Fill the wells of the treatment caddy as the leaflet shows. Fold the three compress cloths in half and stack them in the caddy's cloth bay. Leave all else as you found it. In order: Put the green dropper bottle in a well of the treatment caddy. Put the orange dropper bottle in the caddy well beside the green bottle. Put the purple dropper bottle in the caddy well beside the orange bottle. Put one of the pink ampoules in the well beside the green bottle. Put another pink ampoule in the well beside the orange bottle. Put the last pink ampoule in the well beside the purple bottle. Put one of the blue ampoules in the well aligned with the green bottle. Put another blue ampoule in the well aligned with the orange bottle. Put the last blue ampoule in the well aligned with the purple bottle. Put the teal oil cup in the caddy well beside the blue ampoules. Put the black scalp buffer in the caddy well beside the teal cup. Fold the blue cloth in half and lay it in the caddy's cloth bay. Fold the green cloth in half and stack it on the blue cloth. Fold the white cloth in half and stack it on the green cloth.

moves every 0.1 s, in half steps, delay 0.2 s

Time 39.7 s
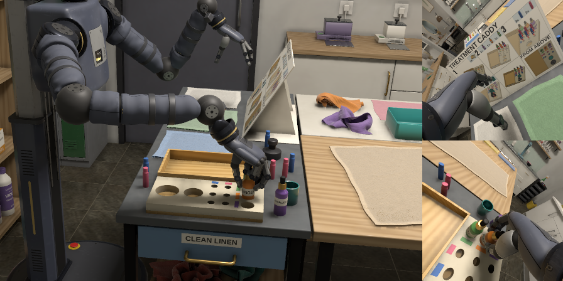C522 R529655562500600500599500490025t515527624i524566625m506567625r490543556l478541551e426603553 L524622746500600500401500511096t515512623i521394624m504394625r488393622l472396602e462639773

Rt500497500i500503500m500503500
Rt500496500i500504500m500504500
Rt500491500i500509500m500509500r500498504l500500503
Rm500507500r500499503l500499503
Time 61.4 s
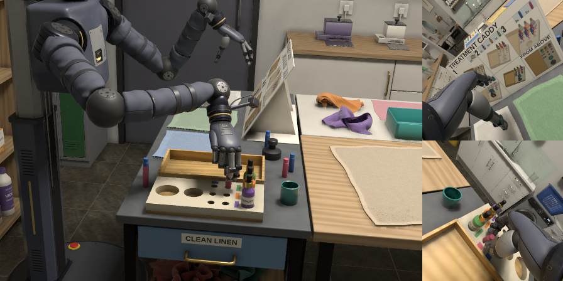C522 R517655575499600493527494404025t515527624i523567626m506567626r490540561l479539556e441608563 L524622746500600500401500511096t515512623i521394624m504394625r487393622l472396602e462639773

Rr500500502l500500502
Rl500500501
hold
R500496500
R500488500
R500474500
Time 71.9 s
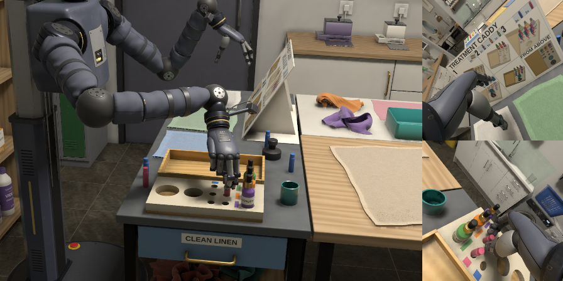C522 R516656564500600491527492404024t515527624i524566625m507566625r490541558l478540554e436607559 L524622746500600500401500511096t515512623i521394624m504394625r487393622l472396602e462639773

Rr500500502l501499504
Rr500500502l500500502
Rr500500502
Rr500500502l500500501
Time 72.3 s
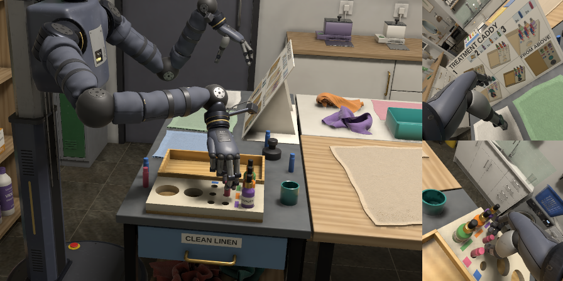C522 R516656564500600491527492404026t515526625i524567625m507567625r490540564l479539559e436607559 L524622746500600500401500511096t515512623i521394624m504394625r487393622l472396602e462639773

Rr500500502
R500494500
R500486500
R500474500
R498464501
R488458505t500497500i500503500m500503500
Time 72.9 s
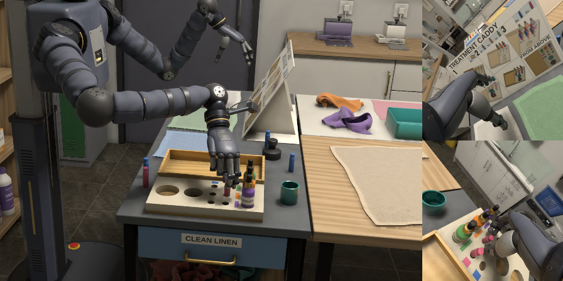C522 R516654564500600491527492404026t515526625i524567625m507567625r490540566l479539560e436606559 L524622746500600500401500511096t515512623i521394624m504394625r487393622l472396602e462639773

R469458513500504500500
R448470519500506500500
R435488525500508500500e469490481
R429502527500508500500
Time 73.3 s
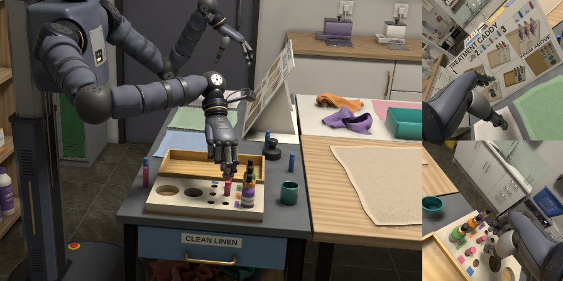C522 R512645566500600491525492404031t514524625i524570625m507570625r490540566l479539560e433604557 L524622746500600500401500511096t515512623i521394624m504394625r487393622l472396602e462639773

R428504528502508499500
R428506528503508500500
R429506530501508502500e472484484
R429504530501508502500e476464483
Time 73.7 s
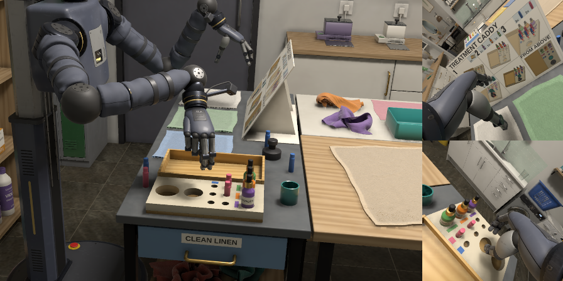C522 R497645572501600492519491402032t514523625i524570625m507570625r490540566l479539560e425603553 L524622746500600500401500511096t515512623i521394624m504394625r487393622l472396602e462639773

R428504528500508500500e479452484
R426504530500508500500e484450487
R426504530503510500500e483456488
R429504527503510500500e485462491
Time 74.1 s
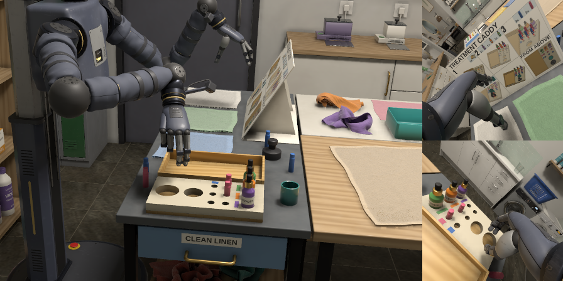C522 R482646578501600491514491401032t514523625i524570625m507570625r490540566l479539560e421594550 L524622746500600500401500511096t515512623i521394624m504394625r488393622l472396602e462639773

R435506525501508502500e492464494
R445508522501506502500e497472497
R457512517501506502500e499486498
R470520511e499500498
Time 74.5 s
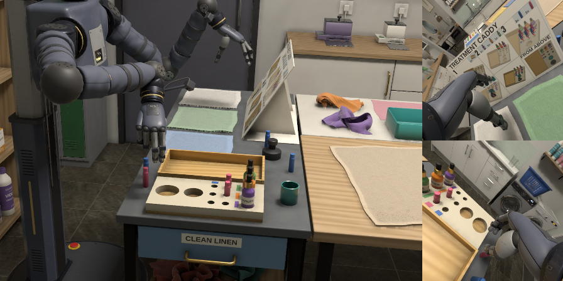C522 R467647584501600492508492401032t514523625i524570625m507570625r490540566l479539560e419587549 L524622746500600500401500511096t515512623i521394624m504394625r488393622l472396602e462639773

R482528507e503506500
R491534505
R497536503
R500532500
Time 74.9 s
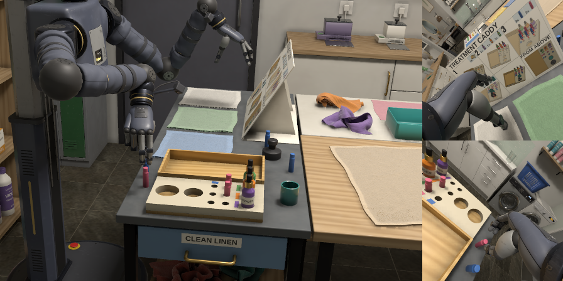C522 R461652586500600493506493400032t514523625i524570625m507570625r490540566l479539560e419588549 L524622746500600500401500511096t515512623i521394624m504394625r488393622l472396602e462639773

R500524500
R500516500
hold
hold
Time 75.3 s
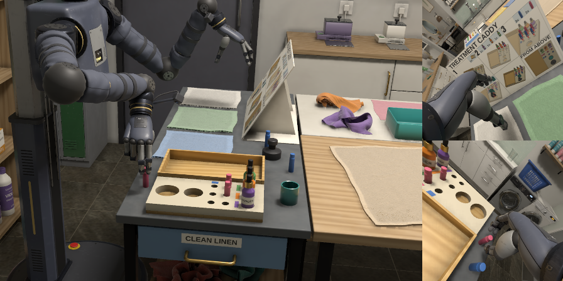C522 R461658586500600493506493400032t514523625i524570625m507570625r490540566l479539560e421590549 L524622746500600500401500511096t515512623i521394624m504394625r488393622l472396602e462639773

hold
R501498502t501504500i500496500m500496500
R504500502t501506500m500495500
R504500502t500506500i500496500m500495500
Rt500505500i500496500m500495500
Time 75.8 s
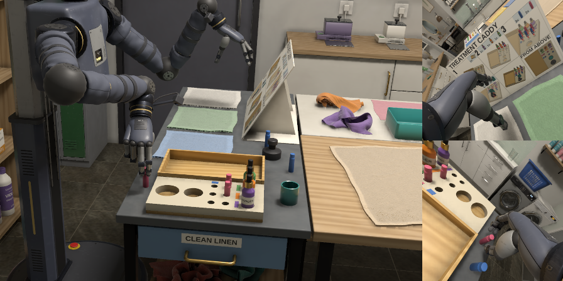C522 R461658586500600493506493400028t515525625i524568625m507568625r490540566l479539560e421590550 L524622746500600500401500511096t515512623i521394624m504394625r487393622l472396602e462639773

Rt500504500i500496500m500495500
Rt500505500i500496500m500495500
Rt500505500i500496500m500495500
Rt500505500i500496500m500495500
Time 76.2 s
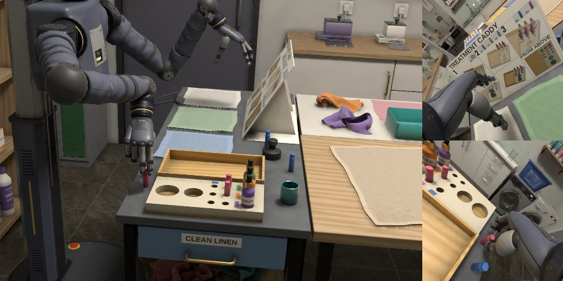C522 R462658586500600493506493400016t515532625i524563625m507562625r490540566l479539560e421590550 L524622746500600500401500511096t515512623i521394624m504394625r487393622l472396602e462639773

Rt500501500i500496500m500499500
Ri500496500
Rt500500499i500496500
Ri500495500
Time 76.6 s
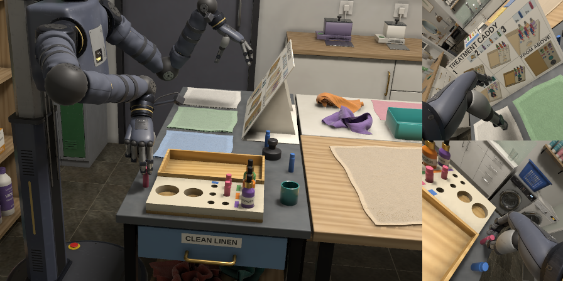C522 R462658586500600493506493400009t515534625i524558625m507559626r490540566l479539560e421590550 L524622746500600500401500511096t515512623i521394624m504394625r488393622l472396602e462639773

Ri500495500
hold
Rt500506499i499499499m499497499l500500499
Rt501509498m499496498r500500497l500500497
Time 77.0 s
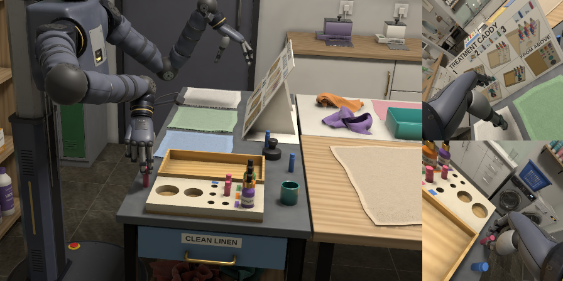C522 R462658586500600493506493400008t515533624i524553626m507559626r490540566l479539560e421590550 L524622746500600500401500511096t515512623i521394624m504394625r488393622l472396602e462639773

Rt501507498
Rt501506498i499498499r500500497l501500497
Rt500507498i499496499m500496499r500500497l501501498
Rr500500497l501501498
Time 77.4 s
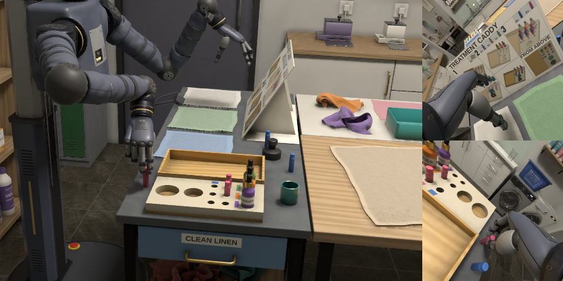C522 R462658586500600493506493400006t515536624i524555625m506559625r490540563l478539557e421590550 L524622746500600500401500511096t515512623i521394624m504394625r488393622l472396602e462639773

Rr500500497l500500498
Rm500496498r500500497l500500498
R500498500
R500492500r500501498l500501498
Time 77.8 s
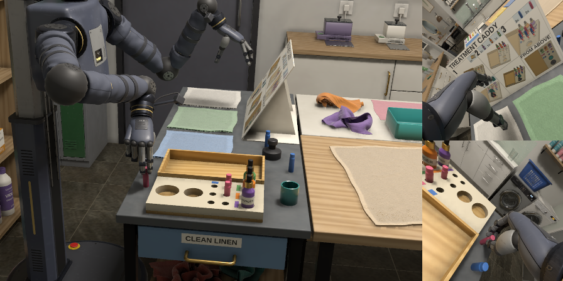C522 R462658586500600493506493400006t515535624i523554625m506558626r490540560l479540554e421590550 L524622746500600500401500511096t515512623i521394624m504394625r487393622l472396602e462639773

R500482500
R498468501
R500456500r499501499l500501499
R506448495e491476495
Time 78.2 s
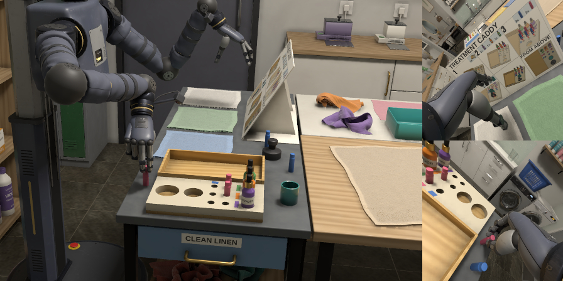C522 R462656586500600493506493400006t515535624i523554625m506558625r491541557l479541552e421589549 L524622746500600500401500511096t515512623i521394624m504394625r488393622l472396602e462639773

R513446487e489464496 Le498498501
R531462472500496500500r500502500e482472494
R550482454500492500500e476488493
R560494443500490500500e482496497
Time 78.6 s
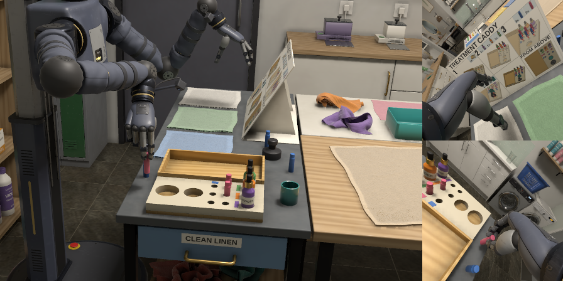C522 R464645585501600493506493400006t515535624i523554625m506558625r490541557l478542551e418584549 L524622746500600500401500511096t515512623i521394624m504394625r488393622l472396602e461639773

R564496442500492500500
R564498442500492500500t500509497i499497498m500495498r500500499
R562498444499490498500t500510497i499496498
R564496442499490498500
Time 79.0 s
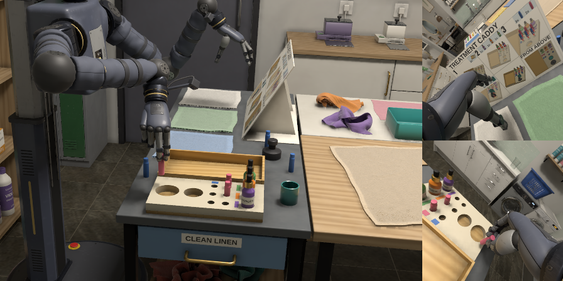C522 R477643573500600494513494401005t515535624i523554625m506558625r490543557l478542551e415583548 L524622746500600500401500511096t515512623i521394624m504394625r488393622l472396602e462639773

R566498445499490498500t501510497m500494498
R570500450499490498500
R574500457499492498500e530492509
R577498468499494498500e543488514
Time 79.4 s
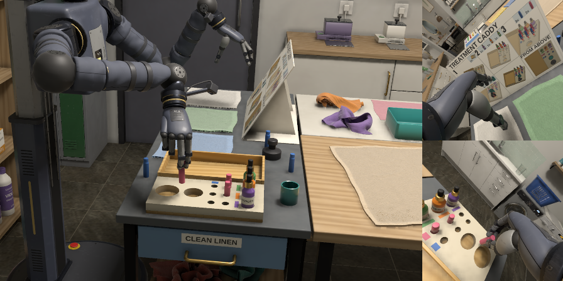C522 R491643561501600493520493402005t515536624i523554625m507558626r490543556l478542551e418583549 L524622746500600500401500511096t515512623i521394624m504394625r487393622l472396602e462639773

R579498476499494498500
R571502483499494498500
R559506487500494497500
R541518493
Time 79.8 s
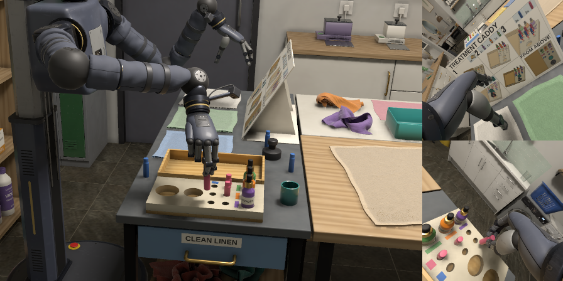C522 R507643554501600493524493403005t515536624i523554625m507558626r490543556l478542551e428581552 L524622746500600500401500511096t515512623i521394624m504394625r487393622l472396602e462639773

R523528497
R510528500500500500500t500508497i500497499
R501522502t500506498i500498499m499495497
R498512501
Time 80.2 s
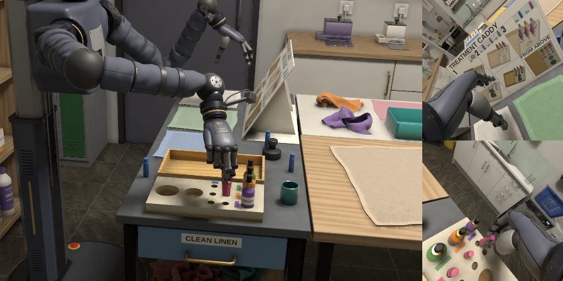C522 R515647552502600493526493404005t515536624i523554625m507558626r490543556l478542551e432583554 L524622746500600500401500511096t515512623i521394624m504394625r487393622l472396602e462639773

hold
Rm500496498
hold
hold
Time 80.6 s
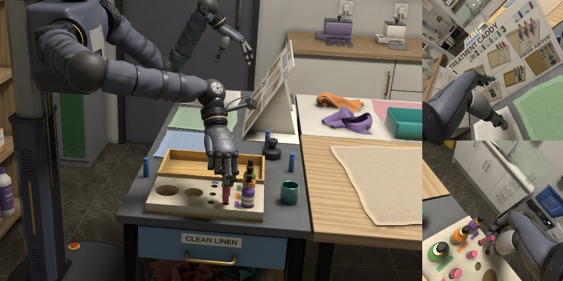C522 R515649552502600494526493404005t515535624i524553625m506558625r490543556l478542551e432584554 L524622746500600500401500511096t515512623i521394624m504394625r488393622l472396602e462639773

R504502502498500504500
R505504503498500510500
R504506505498500510500
R501506502
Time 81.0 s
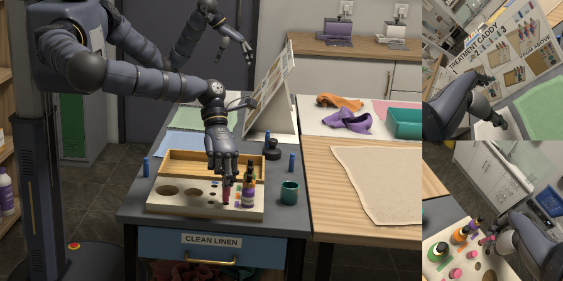C522 R515649553500600493527493404005t515535624i524553625m506558625r490543556l478542551e434584555 L524622746500600500401500511096t515512623i521394624m504394625r488393622l472396602e462639773

R500506500
R499508498
R500510500
R500512500
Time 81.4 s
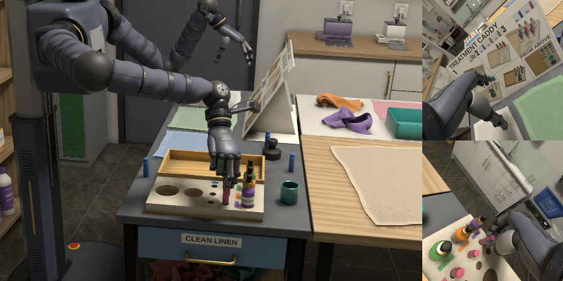C522 R515651553496600492527493404005t515535624i524553625m506558625r490543556l478542551e436584556 L524622746500600500401500511096t515512623i521394624m504394625r488393622l472396602e462639773

R500514500e501498502
R500514500
R500512500
R499514498
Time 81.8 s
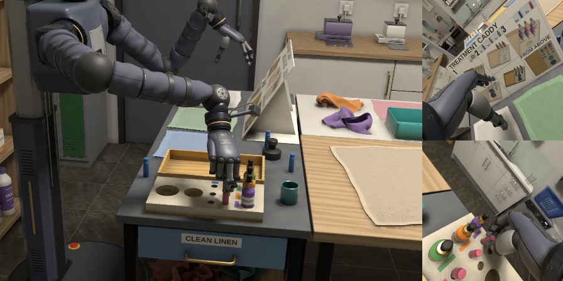C522 R515654553496600492527493404005t515535624i524553625m506558625r490543556l478542551e436584556 L524622746500600500401500511096t515512623i521394624m504394625r488393622l472396602e462639773

R500508500
hold
hold
hold
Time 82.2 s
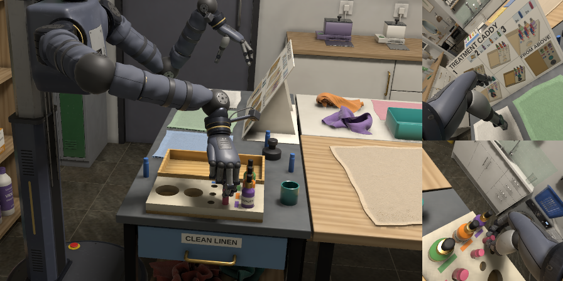C522 R515656553496600492527493404005t515535624i524553625m506558625r490543556l478542551e437585557 L524622746500600500401500511096t515512623i521394624m504394625r488393622l472396602e462639773

hold
Rt500505499i499499500m500497499
Rt500502500i500499500m500499500
Rt500499500i500501500m500501500
Rt500498500i500502500m500502500
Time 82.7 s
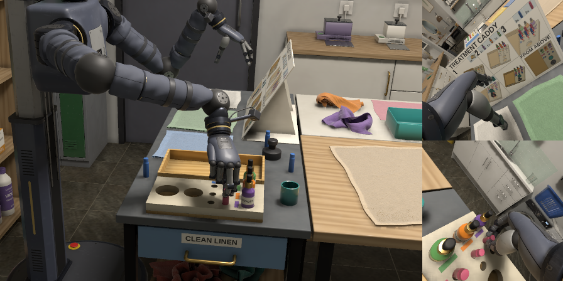C522 R515656553496600492527493404006t515535624i524554625m506559625r490543556l478542551e437585557 L524622746500600500401500511096t515512623i521394624m504394625r488393622l472396602e462639773

Rt500497500i500504500m500503500
Rt500496500i500505500m500504500
Rt500495500i500509500m500505500r500499502l501498502
Rr500498506l501497503
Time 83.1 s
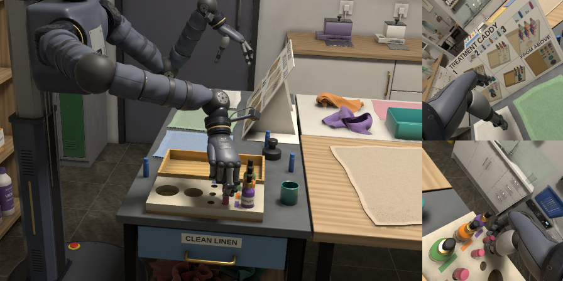C522 R515656553497600492527493404013t514532624i524558625m506562625r490543556l478542551e437585557 L524622746500600500401500511096t515512623i521394624m504394625r487393622l472396602e462639773

Ri500506501r500499504l500498505
Rt501499500m500501500
Rr500500502l500500502
Rt500499500l501500502
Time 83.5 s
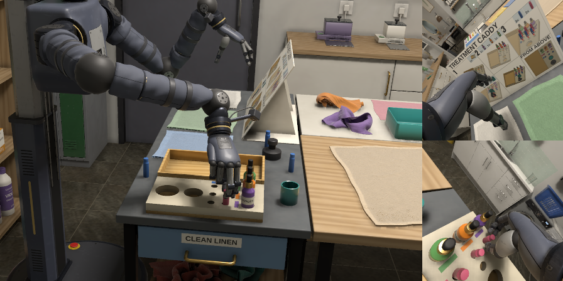C522 R515656553497600492527493404022t515528624i524566626m506566625r490541561l478539556e437585557 L524622746500600500401500511096t515512623i521394624m504394625r488393622l472396602e462639773

Rt500499500r500500502
Rr500500502l500500502
Rr500500502l500500502
Rr500500502
R500492500
R500480500r500499501
R498466501r500499501
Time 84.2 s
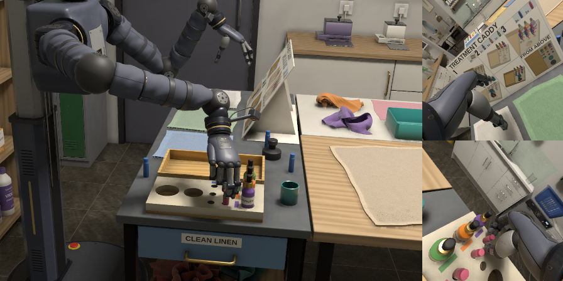C522 R515655553496600492527493404024t515527624i524566626m506566625r490541565l478539559e437585557 L524622746500600500401500511096t515512623i521394624m504394625r487393622l472396602e462639773

R498454501
R500438500
R502428506t500497500i500503500m500503500e493474498
R512432527502496499500e508470506
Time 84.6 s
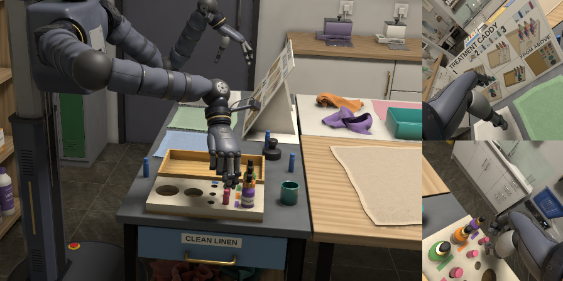C522 R515645553497600492527493404024t515527624i524566626m506566625r490540566l479539559e435582556 L524622746500600500401500511096t515512623i521394624m504394625r487393622l472396602e462639773

R523446553500490497500
R534470576500486497500
R538490588500486497500
R542500589502486496500
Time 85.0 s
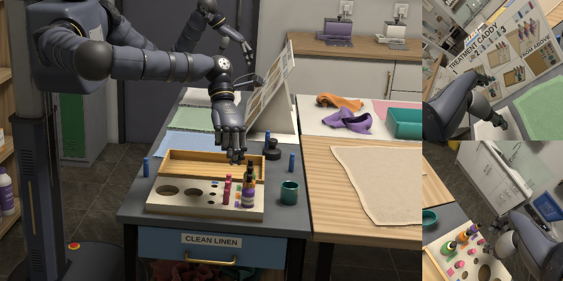C522 R520634563499600492532493406029t515525624i524569626m506569625r490540566l479539559e438577558 L524622746500600500401500511096t515512623i521394624m504394625r487393622l472396602e462639773

R544504588502486496500e549494537
R549506584502484496500e549494540
R555508579500482497500e550498545
R561514574502480499500
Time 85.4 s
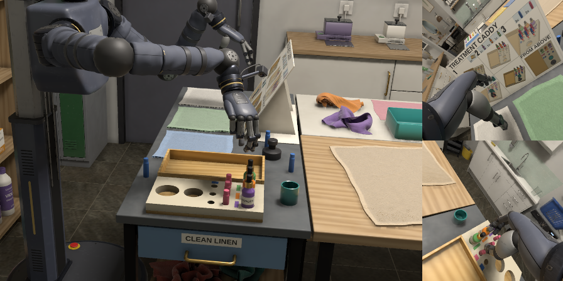C522 R530635582502600493542493410029t515525624i524569626m506569625r490540566l479539559e449577566 L524622746500600500401500511096t515512623i521394624m504394625r488393622l472396602e462639773

R566518570502480499500
R567518569500480500500
R567518569500480500500
R567518569499480498500
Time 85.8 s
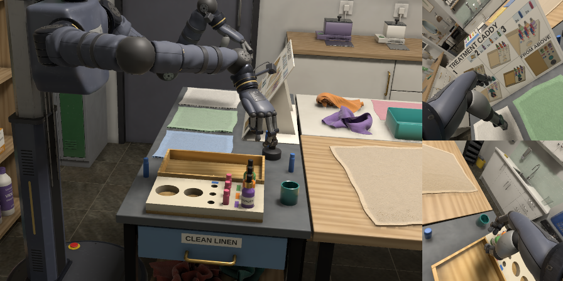C522 R543638597503600494555493417030t515524624i524569626m506569625r490540566l479539559e460579578 L524622746500600500401500511096t515512623i521394624m504394625r488393622l472396602e462639773

R566518565500482497500e543512568
R561518559502482499500
R552516551500484500500
R539522538499488498500
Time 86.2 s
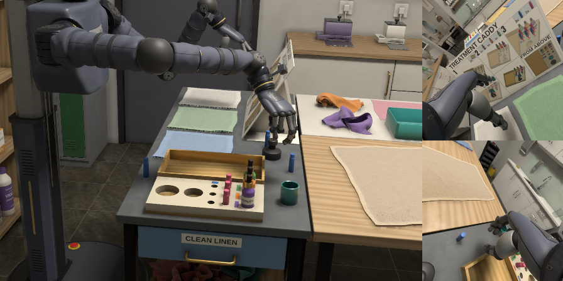C522 R557642611504600495566494425030t515524624i524569626m506569625r490540566l479539559e469582592 L524622746500600500401500511096t515512623i521394624m504394625r487393622l472396602e462639773

R528528528500492497500
R518536516
R509540508
R503544503
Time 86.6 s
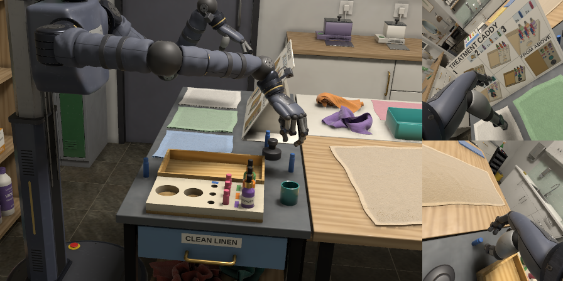C522 R564648618504600495571494430030t515524624i524569626m506569625r490540566l479539559e473587601 L524622746500600500401500511096t515512623i521394624m504394625r487393622l472396602e462639773

R501542502
R500534500
R500522500
R499512498
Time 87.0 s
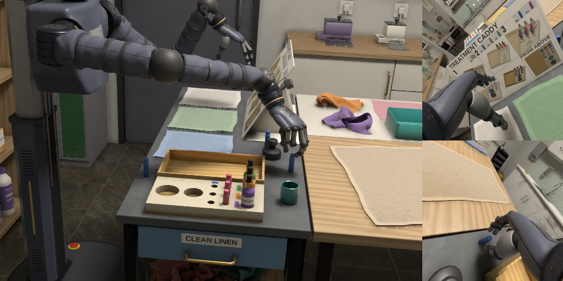C522 R565657618505600495571493430030t515524624i524569626m506569625r490540566l479539559e474592603 L524622746500600500401500511096t515512623i521394624m504394625r488393622l472396602e462639773

hold
hold
R500498500500498500500
hold
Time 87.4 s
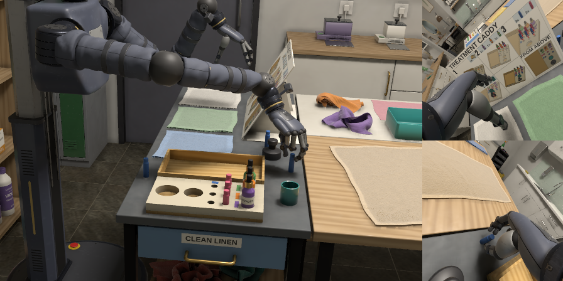C522 R565658618505600495571493430030t515524624i524569626m506569625r490540566l479539559e473593603 L524622746500600500401500511096t515512623i521394624m504394625r488393622l472396602e462639773

R500498500500500500500
Rt500503500i500497500m500497500
R500500500t500505499i500496499m500498499
R502500499t500503500i500496500m500497500
Rt500504500i500494500m500495500
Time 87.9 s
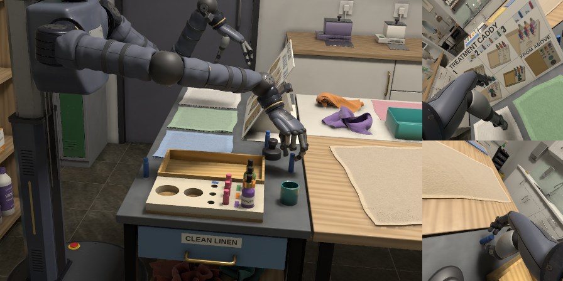C522 R565658618505600495571493430025t515527624i524567626m506567625r490540566l479539559e473593603 L524622746500600500401500511096t515512623i521394624m504394625r488393622l472396602e462639773

hold
Rt500503500i500494500m500495500
Rt500503500i500494500m500495500
Rt500503500i500494500m500495500
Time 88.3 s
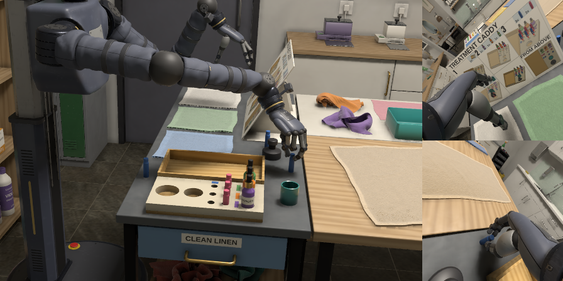C522 R565658618505600495571493430015t515531624i524561626m506562625r490540566l479539559e473593603 L524622746500600500401500511096t515512623i521394624m504394625r487393622l472396602e462639773

Rt500503501i500494500m500495500
Rt500504500i500494499m500495500
Rt500501500i500497500m500499500
Rt500506498i499498499m500498499r500500499
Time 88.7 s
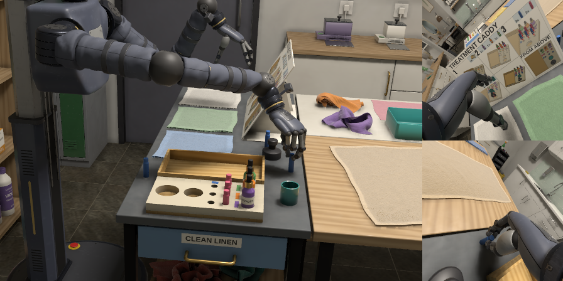C522 R565658618505600495571493430008t515533625i524554626m506557626r490540566l479539559e473593603 L524622746500600500401500511096t515512623i521394624m504394625r487393622l472396602e462639773

Rt501510496i498496498m500497497r500500497l501501498
Rt501512496i498495497m500495497
Rr500500497l501500497
Rt501511497i499494498m499494498r500500497l500500498
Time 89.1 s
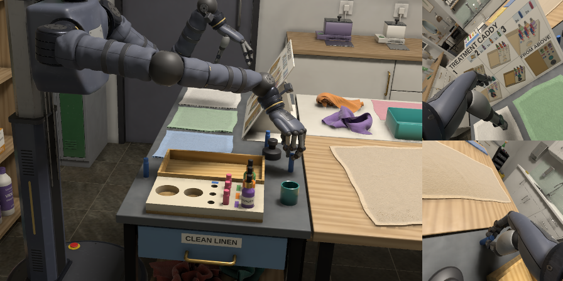C522 R565658618505600495571493430006t515534624i524554625m507557625r490540564l479540558e473593603 L524622746500600500401500511096t515512623i521394624m504394625r488393622l472396602e462639773

Rr500500497l500500498
Rr500500497l500500498
hold
R500498500m500494497r500501497l500501498
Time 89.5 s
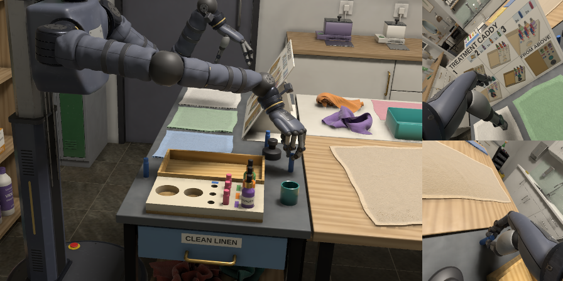C522 R565658618505600495571493430005t515535624i524553625m506556625r490540560l479540555e473593603 L524622746500600500401500511096t515512623i521394624m504394625r488393622l472396602e462639773

R500490500
R500480500l500501498
R498466501r499501498l500501498e502478496
R497456500e498470491
R493444495e496464483
